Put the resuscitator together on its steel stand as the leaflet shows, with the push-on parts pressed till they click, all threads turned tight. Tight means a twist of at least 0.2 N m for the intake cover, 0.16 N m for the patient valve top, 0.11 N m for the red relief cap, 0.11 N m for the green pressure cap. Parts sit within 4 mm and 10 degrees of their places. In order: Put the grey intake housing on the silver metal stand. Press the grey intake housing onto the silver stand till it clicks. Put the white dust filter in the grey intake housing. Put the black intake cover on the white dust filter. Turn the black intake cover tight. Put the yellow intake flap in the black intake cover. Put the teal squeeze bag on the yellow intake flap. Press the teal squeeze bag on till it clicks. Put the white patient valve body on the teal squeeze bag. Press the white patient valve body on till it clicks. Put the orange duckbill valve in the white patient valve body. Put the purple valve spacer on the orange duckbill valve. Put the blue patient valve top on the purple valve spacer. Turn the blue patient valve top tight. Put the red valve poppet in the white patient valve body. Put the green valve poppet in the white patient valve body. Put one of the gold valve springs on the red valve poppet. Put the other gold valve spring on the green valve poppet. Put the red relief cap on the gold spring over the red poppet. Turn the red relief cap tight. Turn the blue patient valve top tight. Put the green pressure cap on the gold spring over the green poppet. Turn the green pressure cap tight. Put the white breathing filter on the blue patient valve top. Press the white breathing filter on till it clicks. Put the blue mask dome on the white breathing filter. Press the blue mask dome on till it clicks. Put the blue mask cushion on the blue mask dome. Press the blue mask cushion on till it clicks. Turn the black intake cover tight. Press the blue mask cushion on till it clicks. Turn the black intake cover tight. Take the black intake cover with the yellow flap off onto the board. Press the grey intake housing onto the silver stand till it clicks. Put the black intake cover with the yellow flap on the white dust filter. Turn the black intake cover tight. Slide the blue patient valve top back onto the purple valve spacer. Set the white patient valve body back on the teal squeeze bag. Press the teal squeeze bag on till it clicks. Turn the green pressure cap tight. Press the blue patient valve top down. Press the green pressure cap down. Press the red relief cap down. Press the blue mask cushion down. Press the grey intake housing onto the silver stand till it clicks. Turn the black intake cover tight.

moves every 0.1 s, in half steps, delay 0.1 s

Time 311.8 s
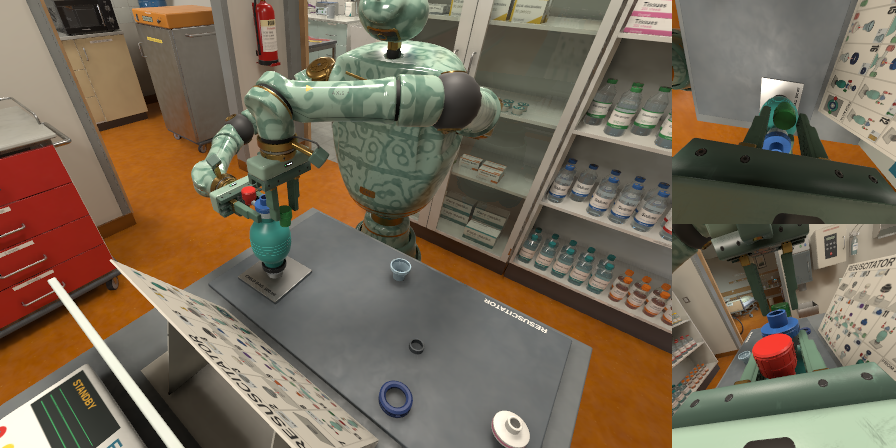C537 R469604395576502435435500424039e429599503 L479595388501600500449500414038e551538390

L501498501499390501500e501478510
L501498501500388500500e500490506
L500498500500388500500e497498503
L500498500500388500500e501498501
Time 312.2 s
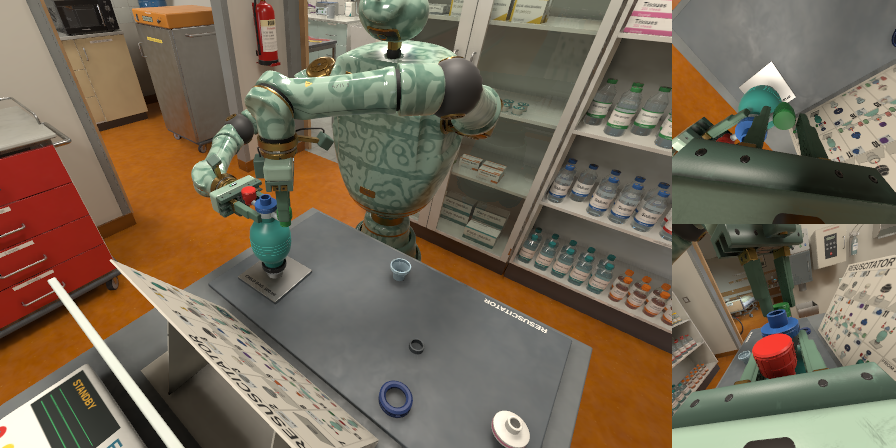C537 R469604395576502435435500424039e429599503 L479595388500600500527500404038e551535392

L501498501499388501500e501500499
L501498501499388501500e500504497
L501500501500412500500
L501500501500454500500
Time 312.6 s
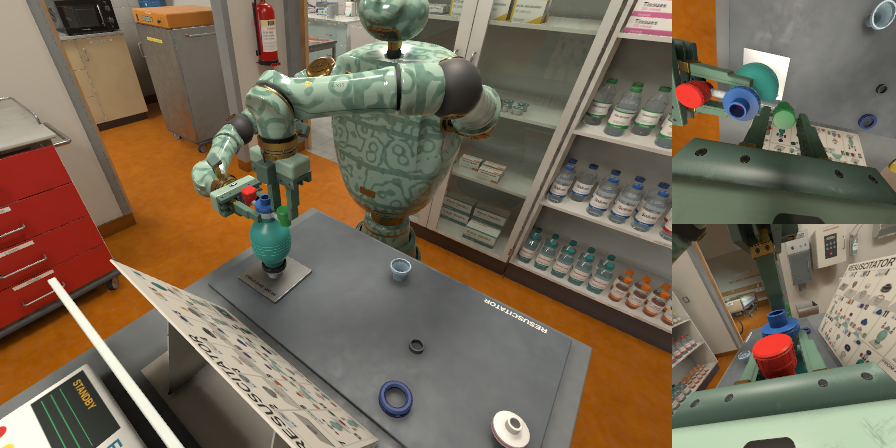C537 R469604395576502435435500424039e429599503 L479595388500600500585500448038e551535392

L501498501
hold
hold
hold
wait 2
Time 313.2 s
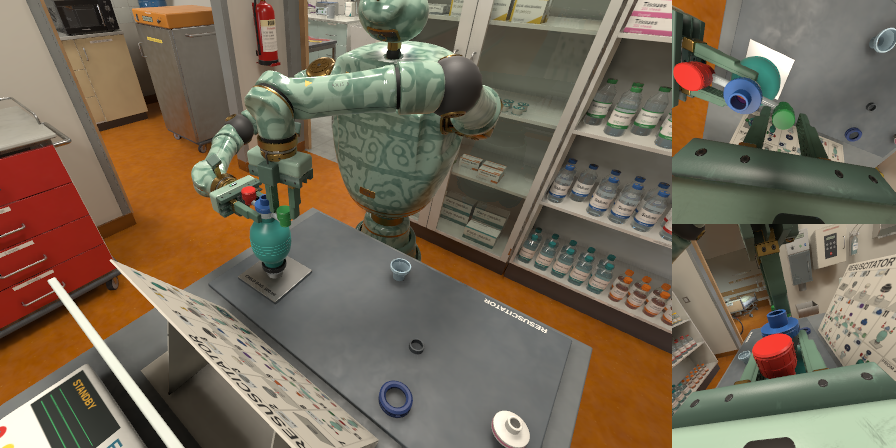C537 R469604396576502435435500424039e429599503 L479595388500600499588499453038e551535392

L500498500501500501497
hold
L500498500501500501497
hold
L501498501500500500497
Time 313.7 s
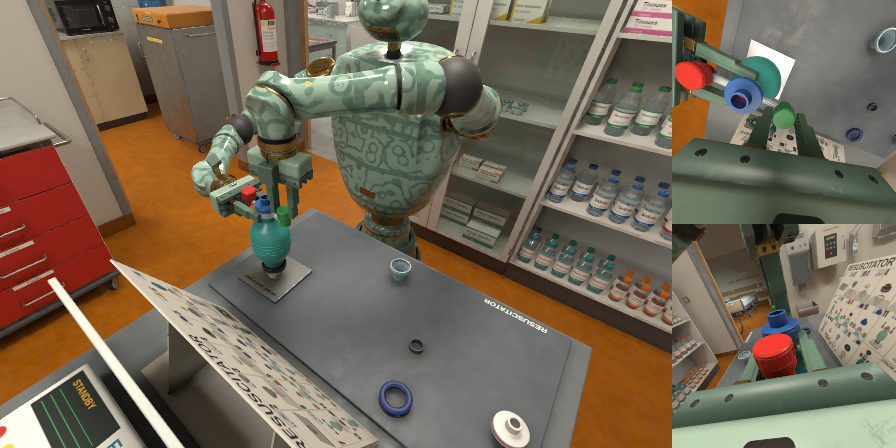C537 R469604395576502435435500424039e429599503 L478595387500600500588501453032e551535392

hold
hold
hold
L501500501500528500500
L501500501500558500500
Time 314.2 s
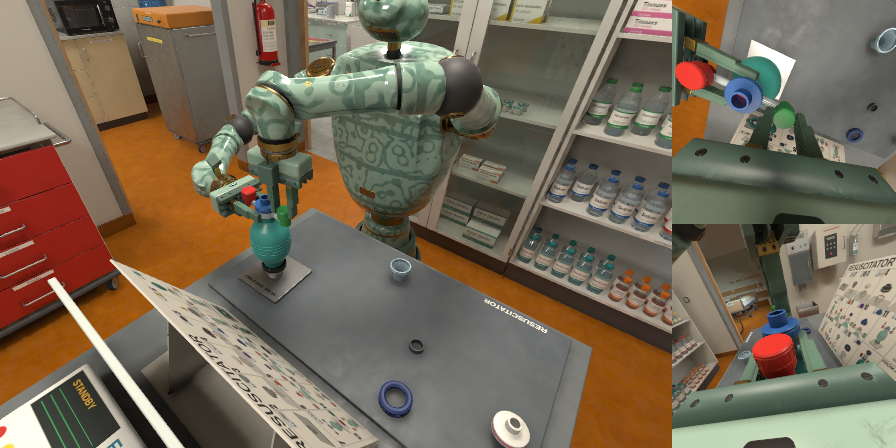C537 R469604396576502435435500424039e429599503 L478595387500600500587501451030e551536391

L501500501500584500500
L501500501500600500496
L500500500500610500500
L500500500500614500509
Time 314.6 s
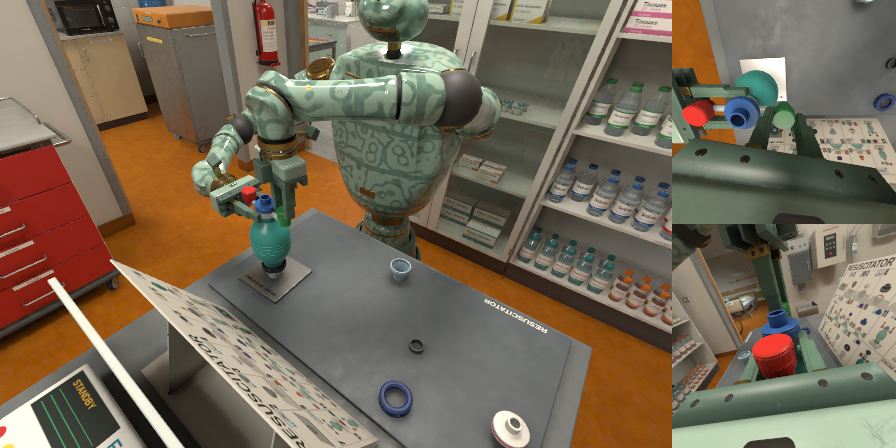C537 R469604395576502434434501424039e429599504 L478595388500600500543500410030e551542389

L500500503500614500500
L500500503501614501509
L500500503501612501500
L500502503501612501500
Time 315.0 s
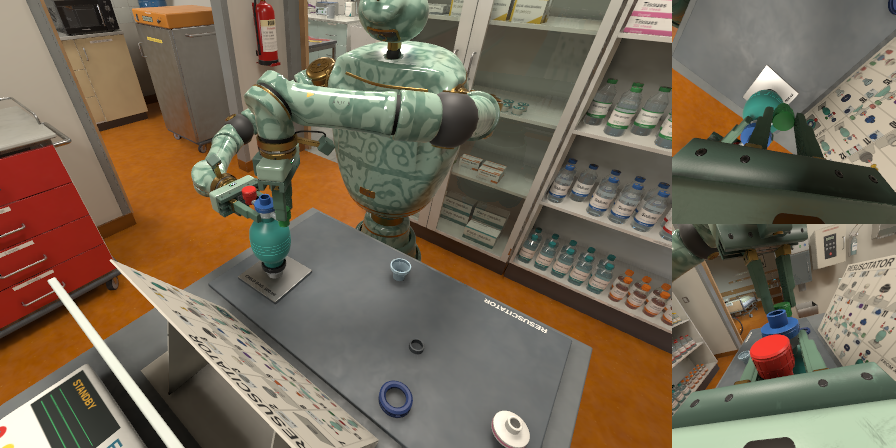C537 R469604396576502435435500424039e429599504 L478595387500600500464500407030e551549386

L500502503500612500500
L500500506500612500500
L500500506500612500500
L501500504500612500500
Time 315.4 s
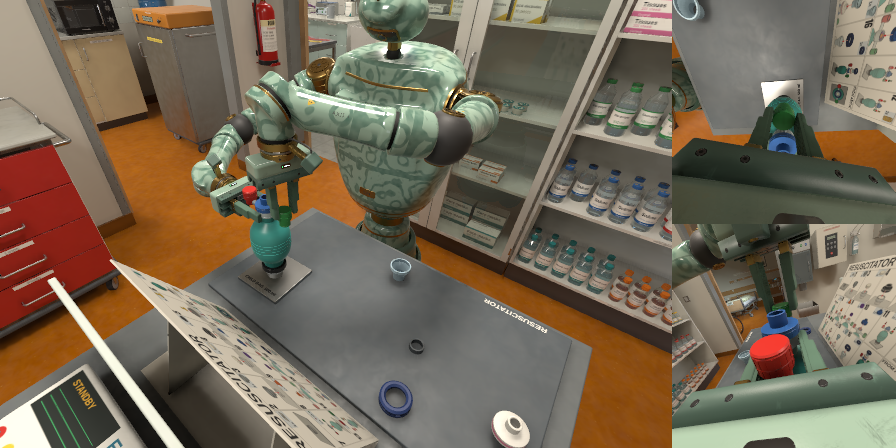C537 R469604396576502436435500424039e429599503 L478595387500600500408500462030e549556386

L500502503500612500500
L500502503500604500500
L500500503500568500500
hold
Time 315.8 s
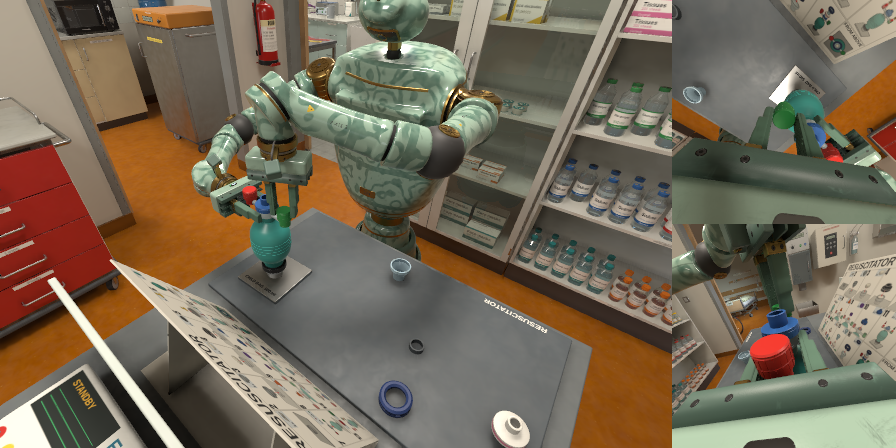C537 R469604396576502435435501424039e429599503 L478595388500600500406500535030e548562386

L501500501
hold
hold
hold
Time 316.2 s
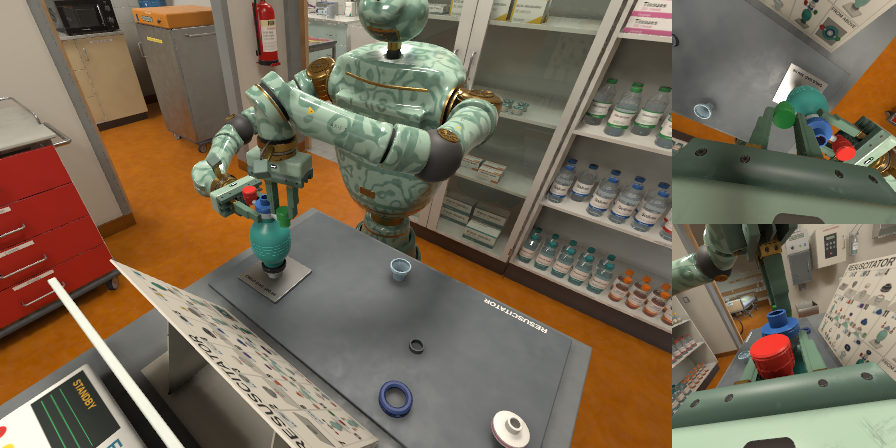C537 R469604396576502435435500424039e429599503 L478595388499600500408499540030e548562386

hold
L501502501
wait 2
L500502500501538499507
L500502500501576499500e496514504
L501502501500596500500e499510501
L501500501499598501500e501504499
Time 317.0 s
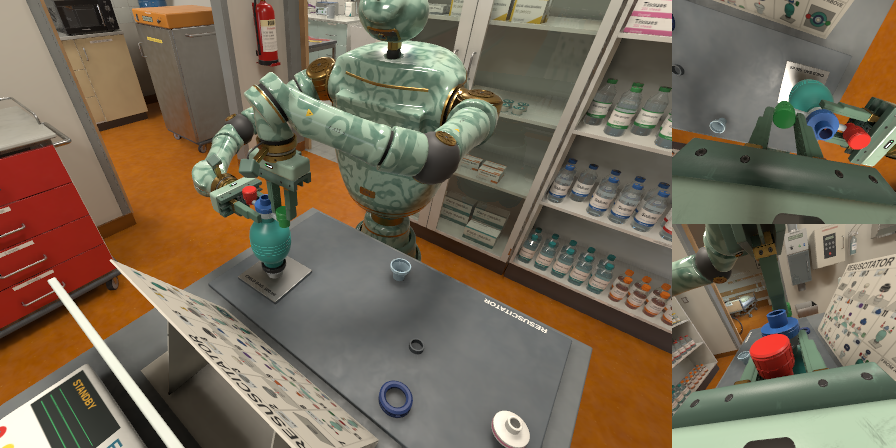C537 R469604395576502435435501424039e429599504 L478595388500600500432500574030e547564386

L501500501500598500500e500502500
L500500500500594500500e500500500
L500500503501582501500
L500500503500568500500e500502500
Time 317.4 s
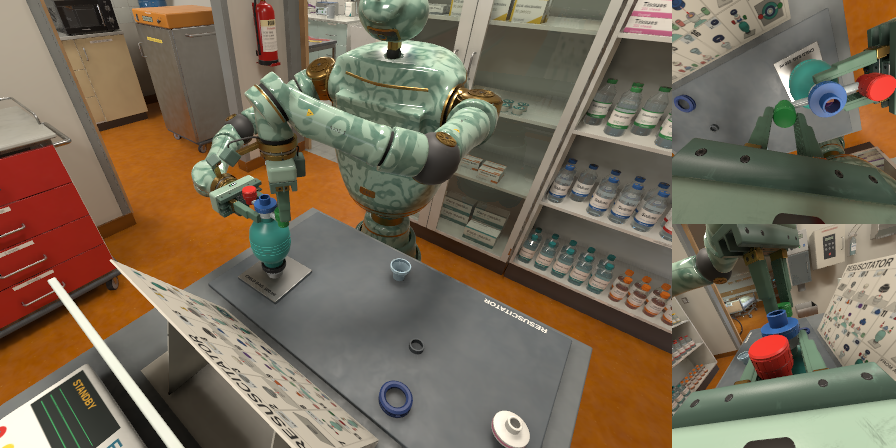C537 R469604396576501435435500424039e429599504 L478595387500600500491500600030e547564386

L500500503500554500500
L500500503503546500500
L500500503503528500500
L500500503500512500500
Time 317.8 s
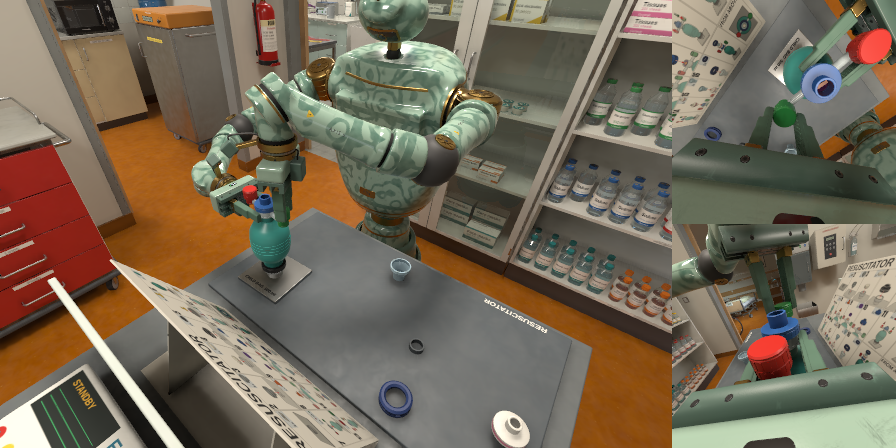C537 R469604396576502435435500424038e429599504 L478595387500600500522500597030e547565386

L500500506
hold
hold
R501498499500500500500
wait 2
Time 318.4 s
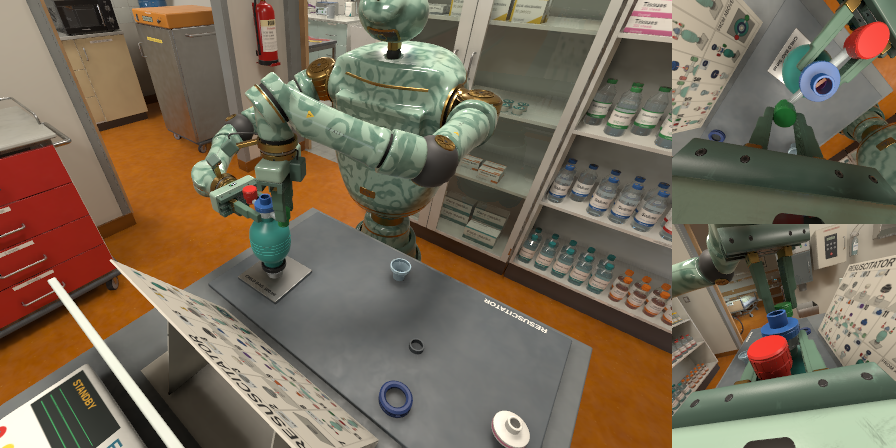C537 R469604396576501435435500424038e429599504 L478595387500600500524500597029e547565386

L500500503501516501500e501496499
L500500503501532501500e501494499
L500500503500526500500
hold
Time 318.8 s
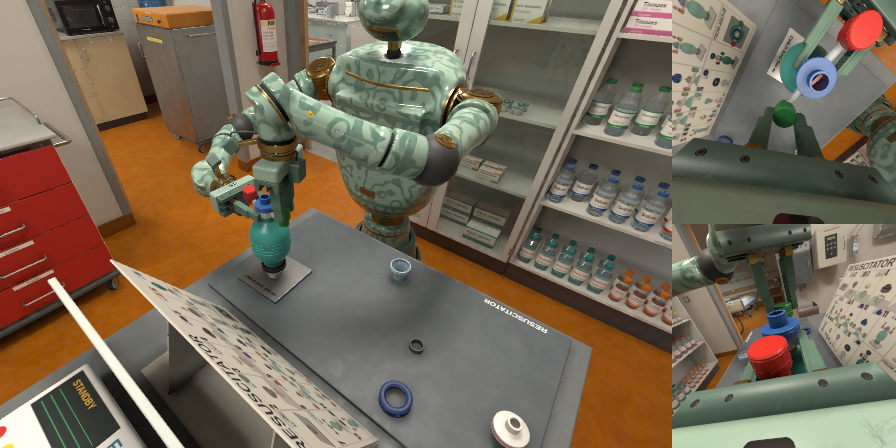C537 R469604396576502435435500424038e429599504 L478595387500600500537500593030e547564386

hold
hold
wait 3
R501498499500500500522 L500500506503500500510
L500500506503500500508
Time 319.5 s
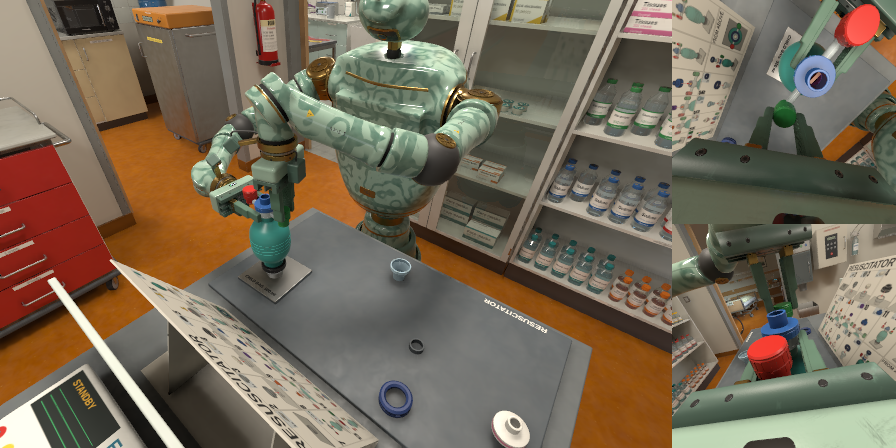C537 R469604396576501435435500424039e429599503 L478595387500600500538500592029e547564386

hold
hold
hold
hold
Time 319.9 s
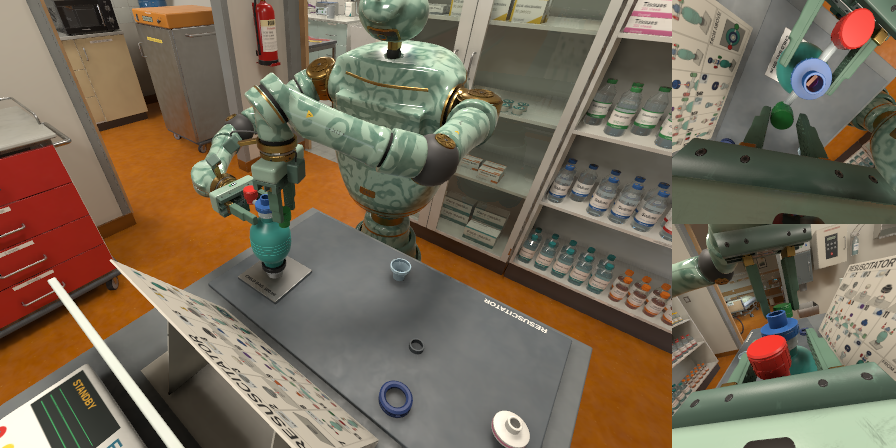C537 R469604396576501435435500424060e429599503 L478596388500600501538499592037e547565386

L501488499
L501472499499498501500
R496498507 L514468489499488501500
R484498515 L538476473500476500500
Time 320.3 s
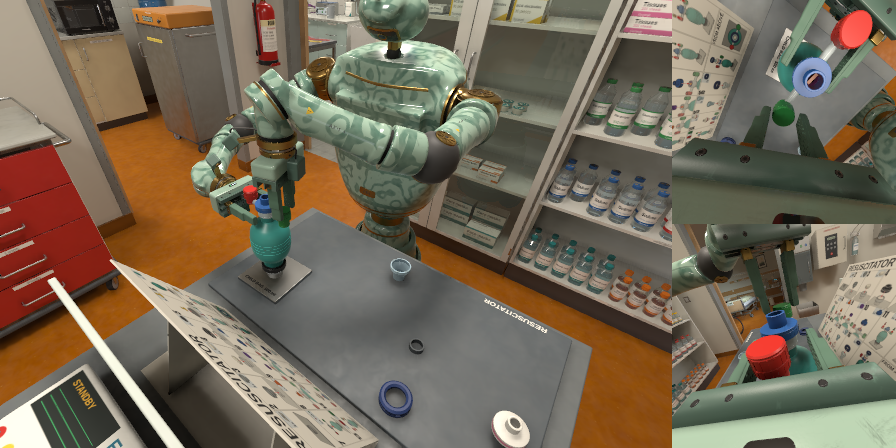C537 R469604396576501435435500424060e429599504 L478592387499600500537500593037e548561386

R470498526 L555494456500466500500
R456498538 L564512448500462500500
R441498551 L568526447500462500500
R429498562 L569530445500462500500
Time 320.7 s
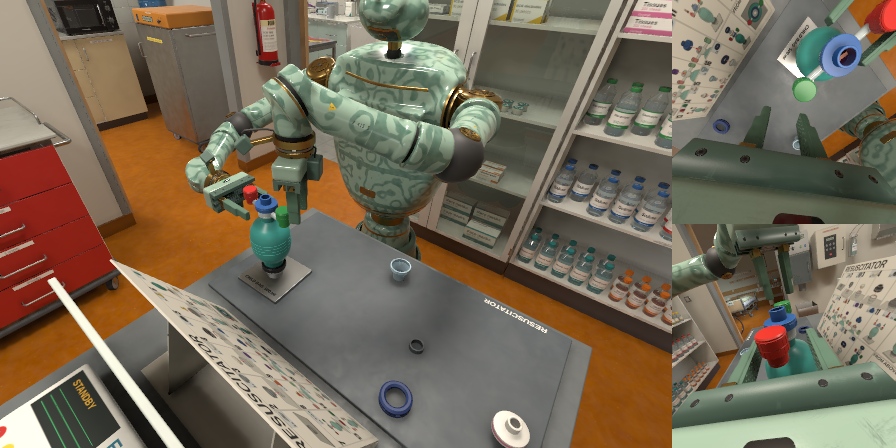C537 R461603402576502435435500424060e426598511 L490592378499600500513500599037e561561380

R425498566e482482553 L568530447501462499500
R426498564e483480549 L568530447501462499500
R433496558e488484539 L568530447499462499500
R443498548e491488531 L568530447499462499500
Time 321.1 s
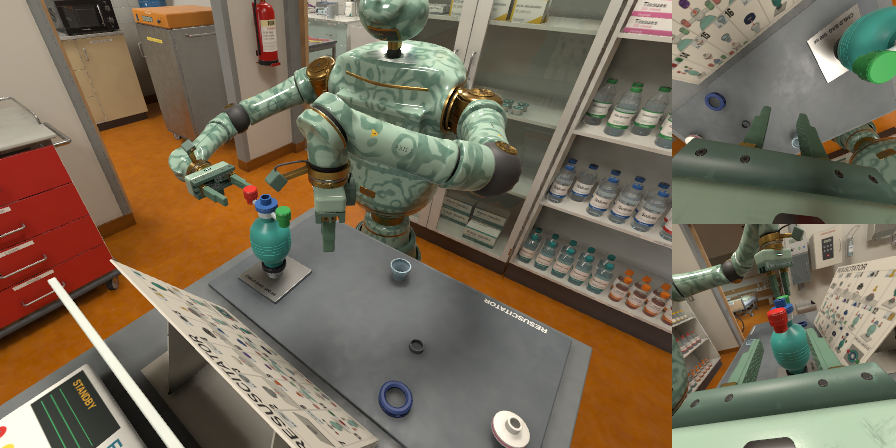C537 R446603415576502435435500424060e423594521 L503599366499600501486499599037e575565375

R455498537 L569528445500460500500
R468498527 L569530445500460500500
R481498518 L569530445500462500500
R493498510 L569528445500462500500
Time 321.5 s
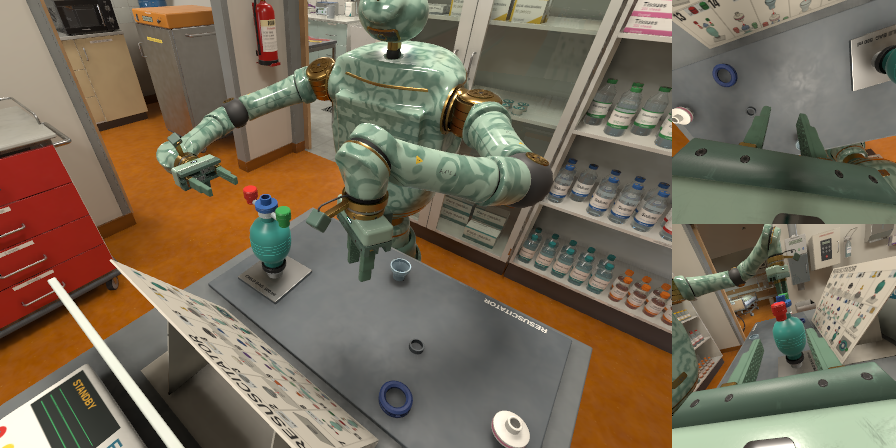C537 R437603422576502435435501424060e422593525 L517606355499600500458499591037e587569374

L569530445500462500500
L567530445499462499500
L568530447499460499500
L568528447500462500500
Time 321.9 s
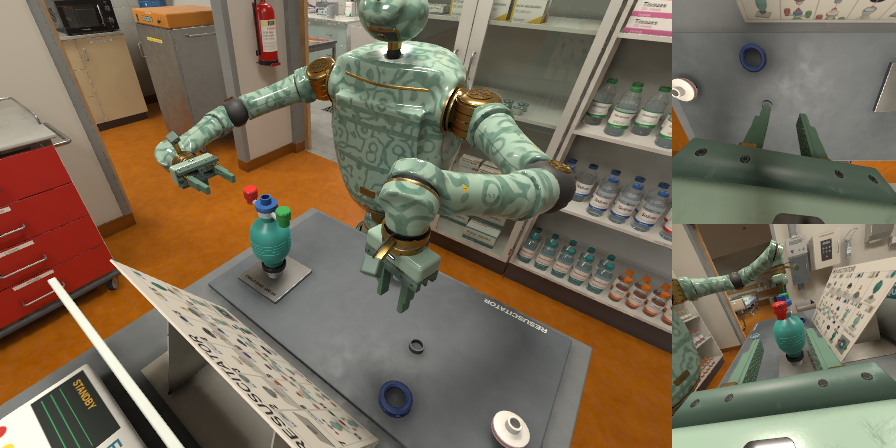C537 R436603423576502435435500424060e422593525 L531612343499600500435499576037e597572375

L568528447500462500500
L569530445500462500500
L568530447500462500500
L568528447500462500500
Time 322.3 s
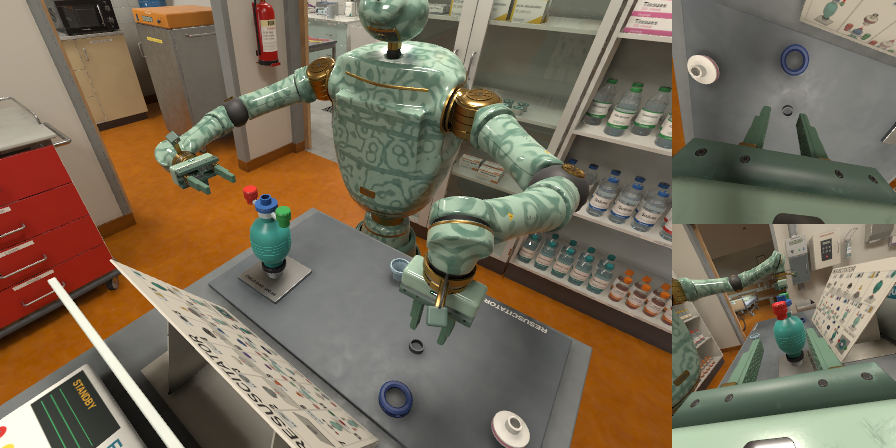C537 R437603423576502435435501424060e422593525 L545618331499600501416499555037e603574376

L568528447497462500500
L568528447497462500500
L568530447500462500500
L567530445500460500500
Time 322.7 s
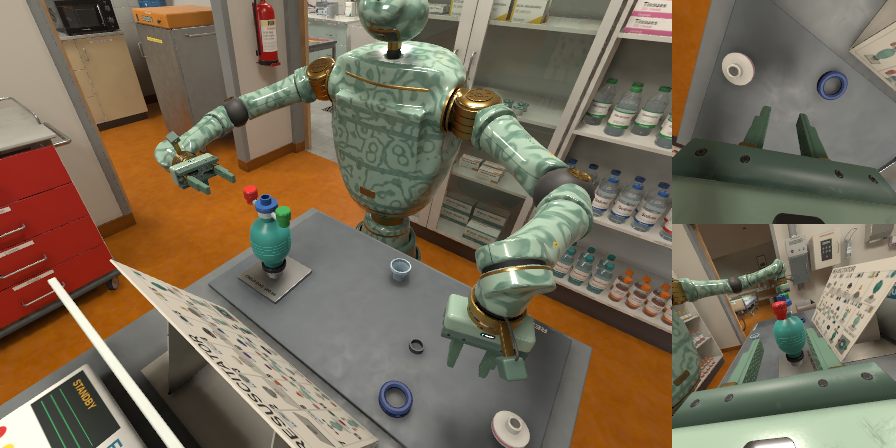C537 R437603423576502435435501424060e422593525 L559625319499600500404499529037e605576376

L562528449499464499500
L558524454499468499500
L542524466500476500500
L525524479497486500500
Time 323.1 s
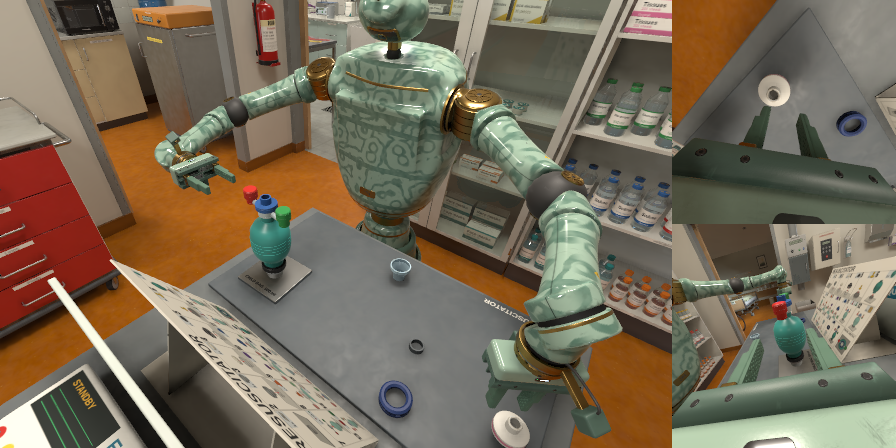C537 R437603423576502435435501424060e422593525 L572631309499600501400499504037e599577375

L509518492
L504508499
L500502500500500500500
hold
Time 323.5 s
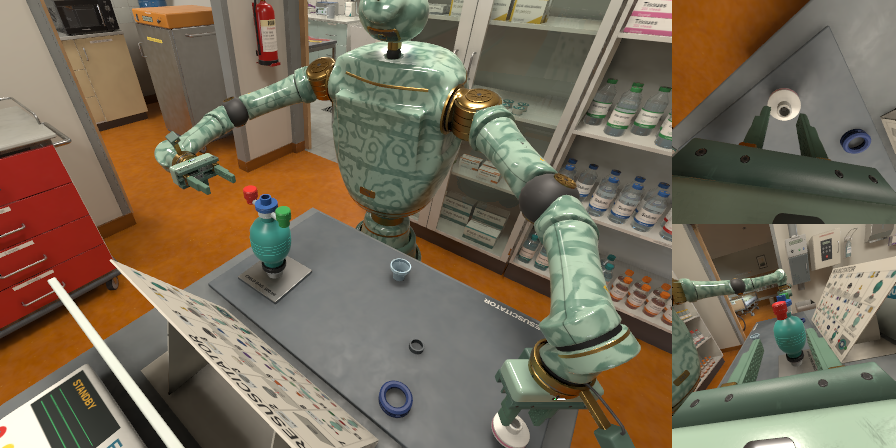C537 R437603423576502435435501424060e422593525 L574634307499600500400499500037e599578375

L499498501
hold
hold
hold
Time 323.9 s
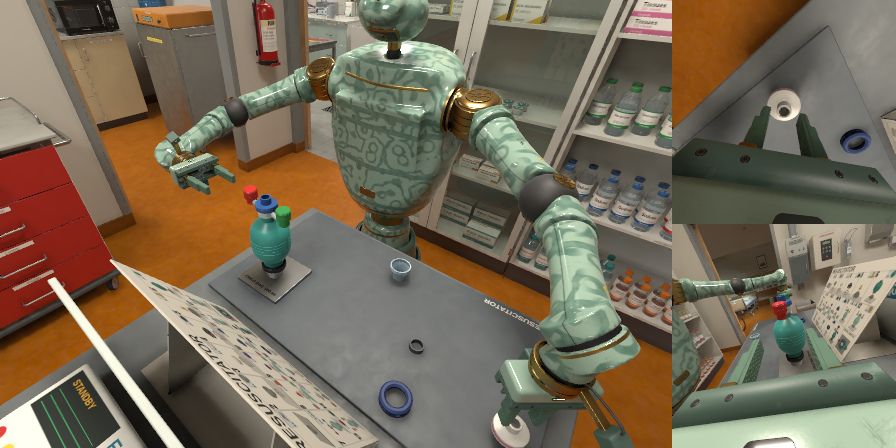C537 R437603423576502435435501424060e422593525 L574634307499600500400499500037e599578375

L500514500500500500496
L500528500
L499530501
L499522501
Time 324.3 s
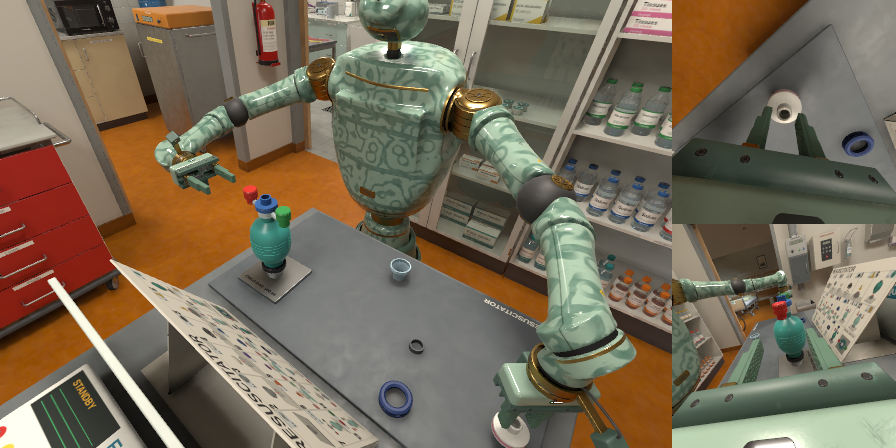C537 R437603423576502435435501424060e422593525 L574638307499600500400499500033e598579376

L501512501
hold
hold
hold
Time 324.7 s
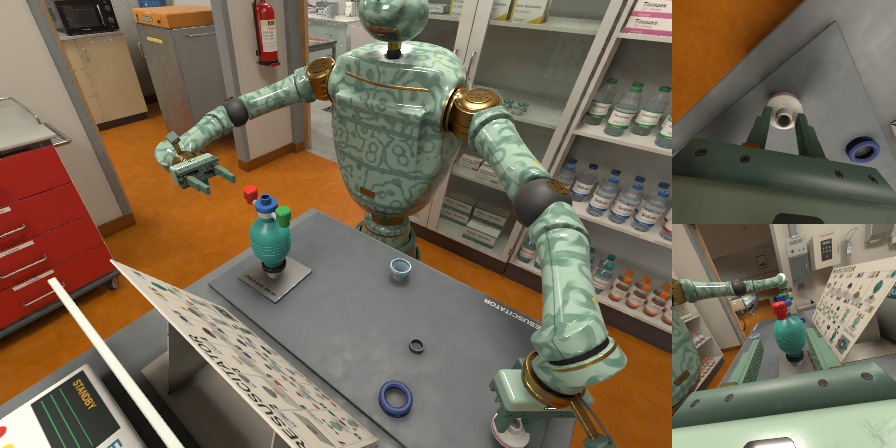C537 R437603423576502435435501424060e422593525 L574640307499600500400499500033e597580376

hold
hold
L500498500
hold
hold
hold
L500498500500500500485
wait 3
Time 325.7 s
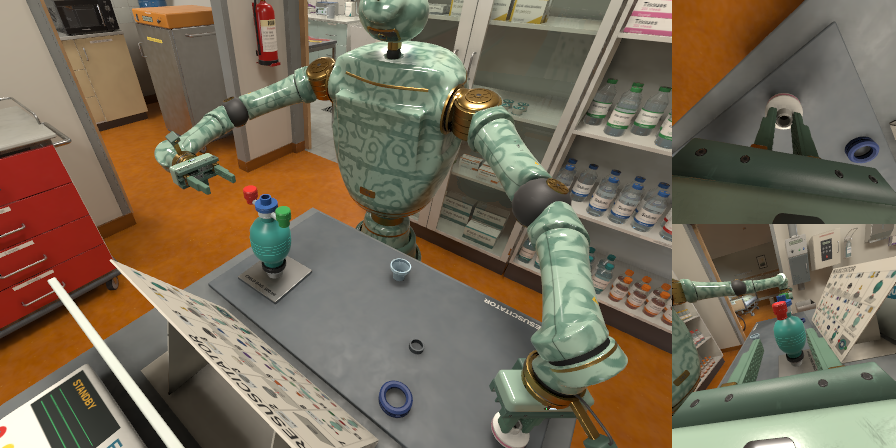C537 R437603423576502435435501424060e422593525 L574640307499600500400499500021e597580376

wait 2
L498492504
L493478510e517486500
L478466521500498500500
L458460537500496500500
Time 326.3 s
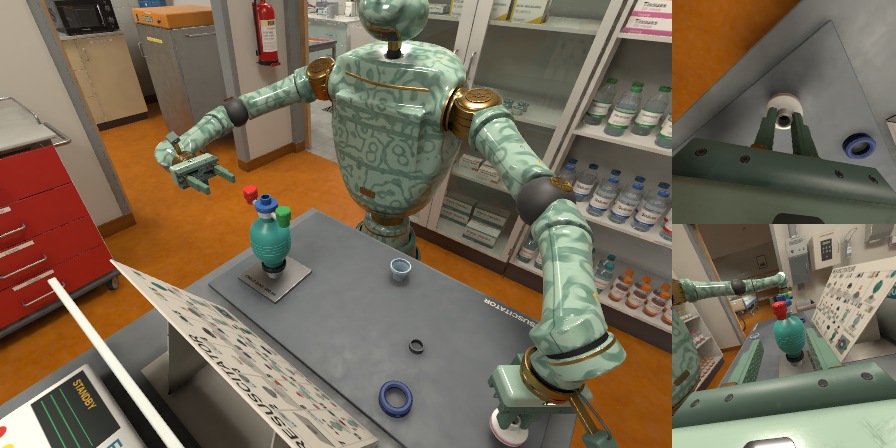C537 R437603423576502435435500424060e422592525 L572636309499600500400499500021e600578376

L439458552503494500500
L428452560503492500500
L422448563503492500500
L423448564506492500500
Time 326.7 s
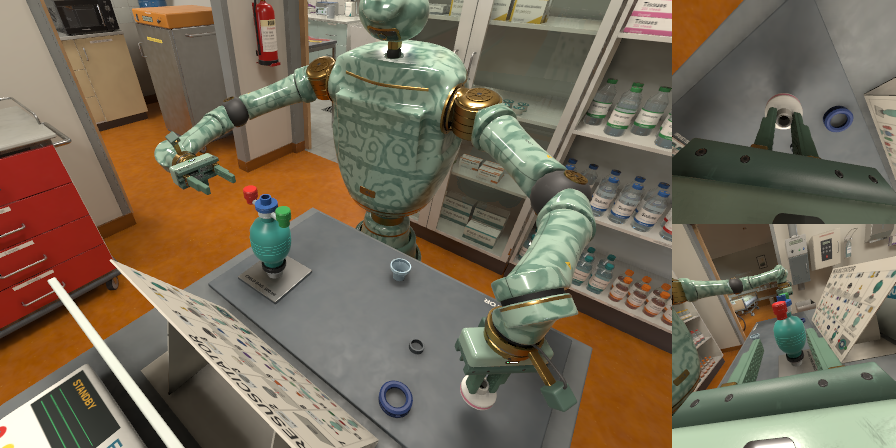C537 R437603423576502435435501424060e422593525 L558627320499600501400499495021e604575376

L422446566506492500500
L422448566504492502500
L420448567504492502500e475468494
L419446566504492502500
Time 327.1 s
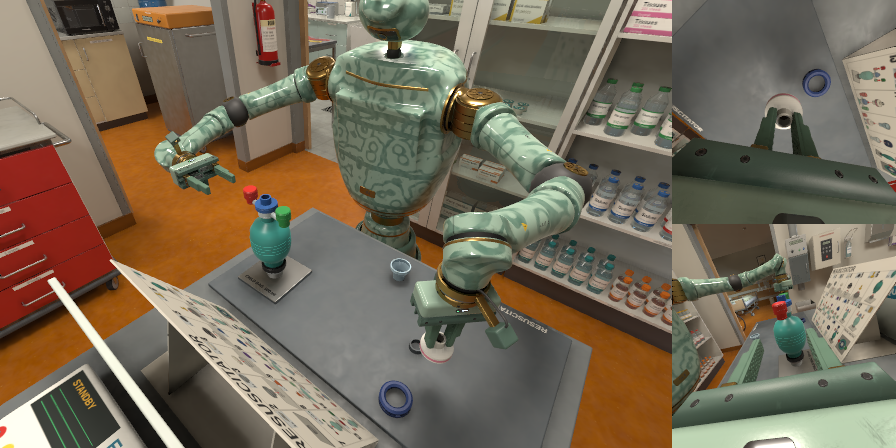C537 R437603423576502435435501424060e422592525 L542616334498600504401499489021e601571375

L420446564503492500500
L419446566504492502500
L420446567504492502500
L422448566504492502500
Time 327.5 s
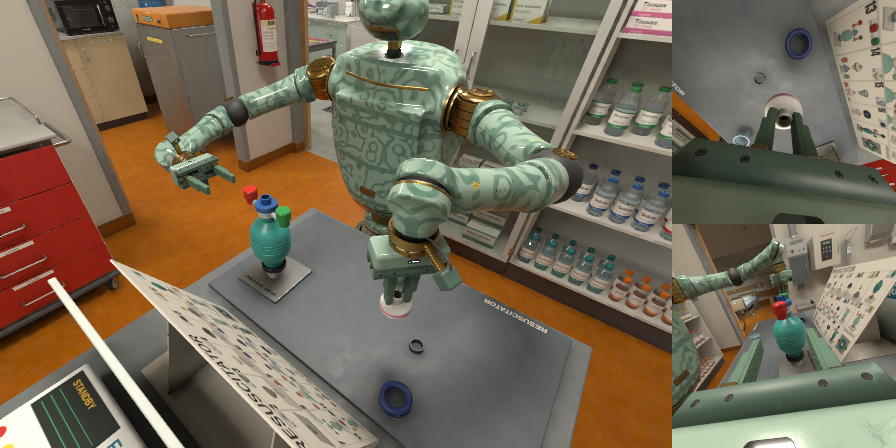C537 R437603423576502435435501424060e422592525 L525605348498600506401499483021e592564374

L422448566503492500500
L422448566504492502500
L423448564504492502500
L423448564504492502500
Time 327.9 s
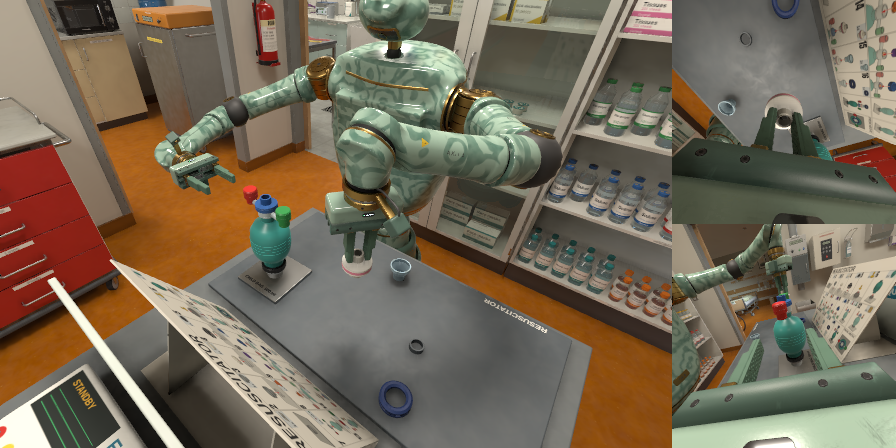C537 R437603423576502435435501424060e422592525 L509595362497600508403499477021e580556375

L422446566503492500500
L423448564503492500500
L422448566504492502500
L423448567504492502500
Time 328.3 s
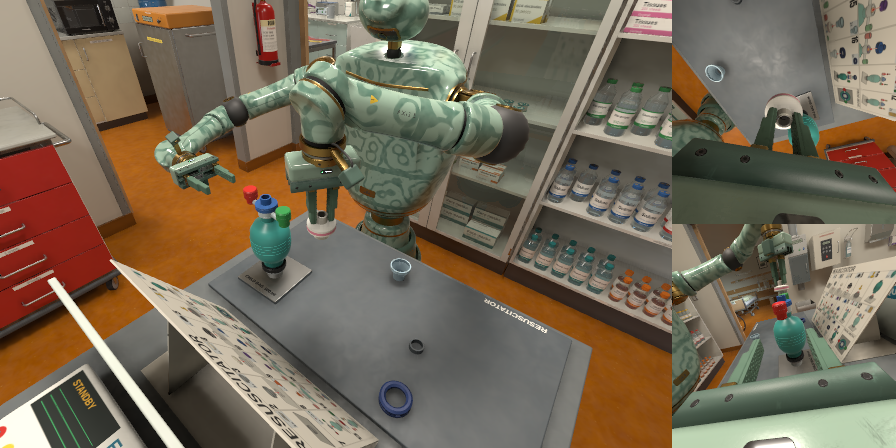C537 R437603423576502435435501424060e422592525 L493584375497599510404500471021e565547381

L425448566503492503500
L423448564503494503500
L423452564503494503500
L426458564501492501500
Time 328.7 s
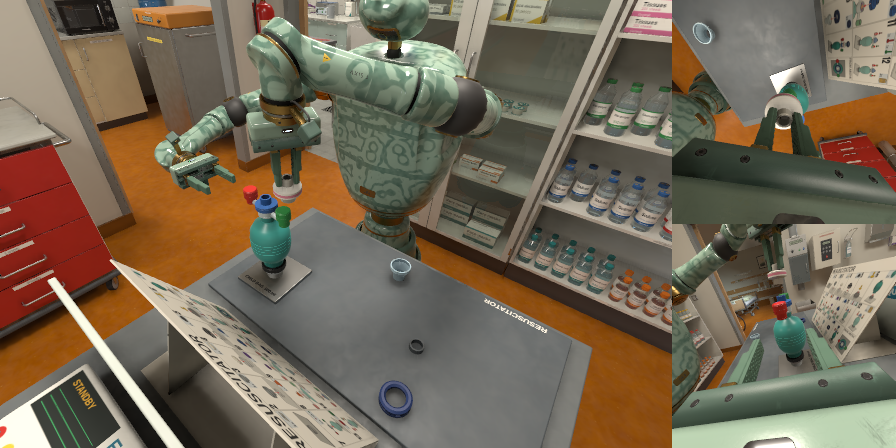C537 R437603423576502435435501424060e422592525 L477574389495599512406500467021e549540391

L436482555501492501500
L456518538501494501500
L477540519503496503500
L494540505501498501500
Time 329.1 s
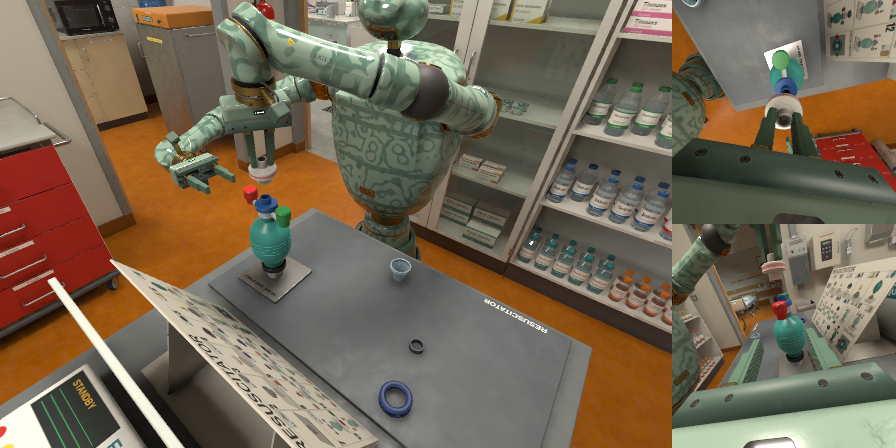C537 R436603423576502435435501424060e422592525 L467575398494599513407500462021e540540397

L501526501
L501510501
hold
hold
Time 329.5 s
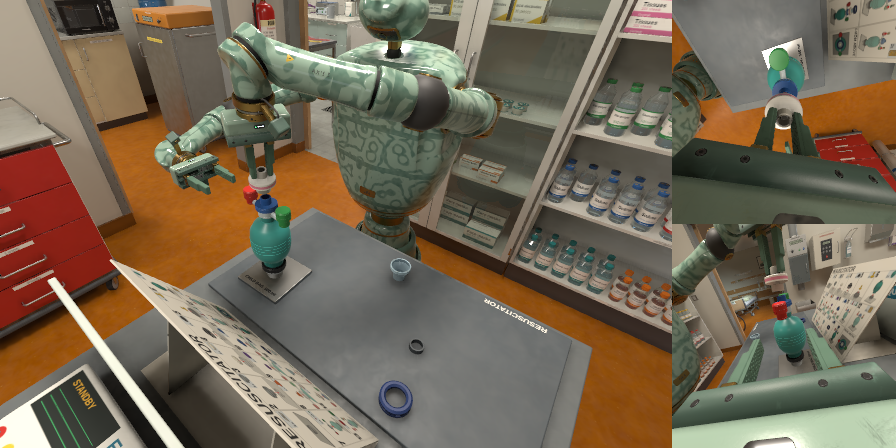C537 R436603423576502435435501424060e422592525 L467579398494599514407500462021e540542396

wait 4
L506504492501500501500
L510508485500500503500
L510510488
L504508496
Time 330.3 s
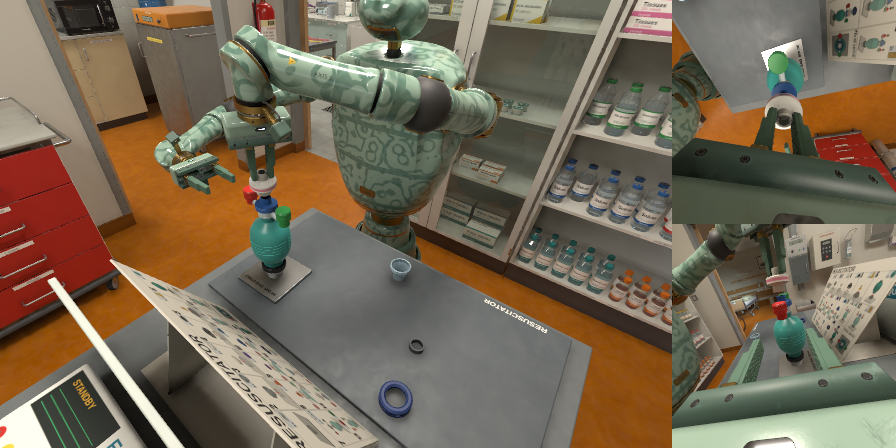C537 R436603423576502435435501424060e422592525 L468580396493599514408499462021e543544394

L501508501
L500506503
hold
L500500506
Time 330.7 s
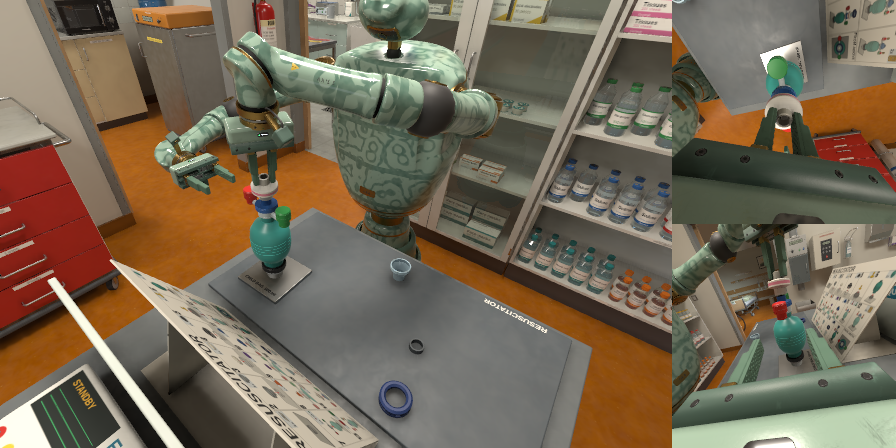C537 R436603423576502435435501424060e422592525 L468582396493599514407499462021e543544393

L500500506499500499500
L500500506494500497500
L498500504490500495500
L498502507486500494500
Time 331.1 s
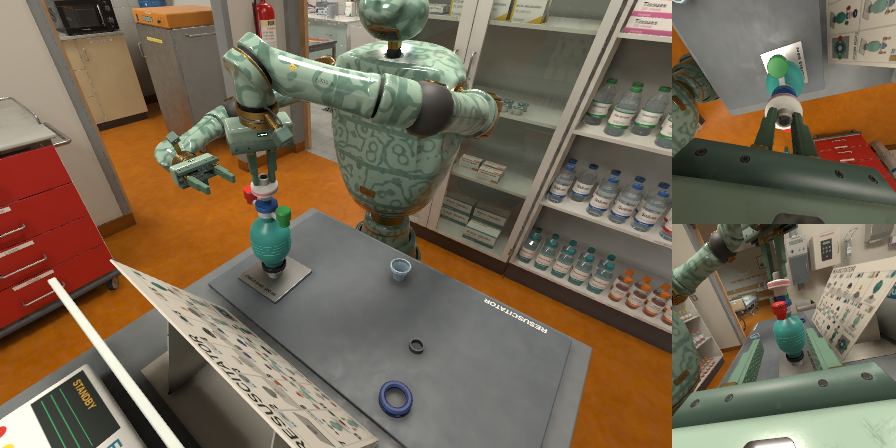C537 R436603423576502435435501424060e422592525 L468582397494599511407499462021e542544395

L500504506483500494500
L500506503485500495500
L500510503492500497500
L500512503
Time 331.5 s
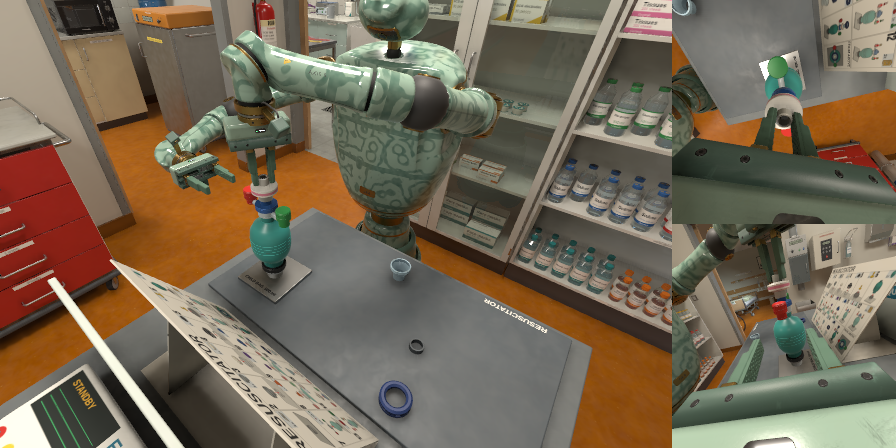C537 R436603423576502435435501424060e422592525 L468583397498600501407498462021e540543396

L501510501
hold
hold
hold
